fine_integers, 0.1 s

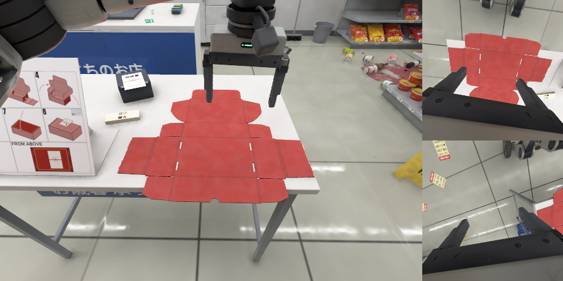R 348 -437 1029, 0 0 -100, 0 100 0, 110. L 466 2 1045, 0 0 -100, 0 100 0, 110. Base. Head 8 45. Camera 121 11 1267, 70 10 -71, 14 -99 0
34841,-43661,102912,5,-31391,20,11000,46557,204,104497,22,-31397,26,11000,0,0,0,1392,7868

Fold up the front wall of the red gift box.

34751,-43770,102915,3,-31419,-1,11000,46520,185,104520,21,-31402,0,11000,231,4,638,1366,7863
